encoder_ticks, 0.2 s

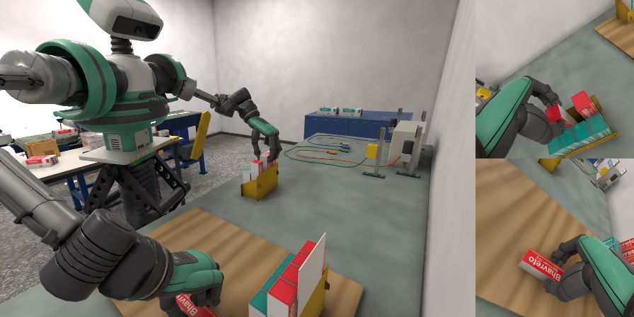R joints -66 107 33 75 154 -53 -99, 434 -452 32, 1 0 -100, 41 91 1, 23, tips 15 27 124, 23 66 125, 7 66 125, -10 43 56, -22 42 51. L joints 56 38 -64 115 38 -72 51, 475 21 123, 3 -11 -99, -94 34 -6, 23, tips 15 -27 124, 23 -65 125, 6 -66 125, -10 -43 56, -22 -42 51. Torso joints 332. Base. Camera 590 -684 376, -27 90 -33, 96 27 -5
1296,3271,2419,2901,3801,1445,918,23,15,27,124,23,66,125,7,66,125,-10,43,56,-22,42,51,2691,2481,1317,3357,2481,1232,2631,23,15,-27,124,23,-65,125,6,-66,125,-10,-43,56,-22,-42,51,332,0,0,2048

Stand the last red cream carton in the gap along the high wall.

1306,3267,2416,2907,3793,1443,925,8,16,38,122,23,61,124,6,61,123,-10,44,55,-22,42,51,2685,2484,1315,3357,2476,1238,2631,9,15,-34,122,23,-61,124,6,-62,124,-10,-43,56,-21,-41,52,332,0,0,2048
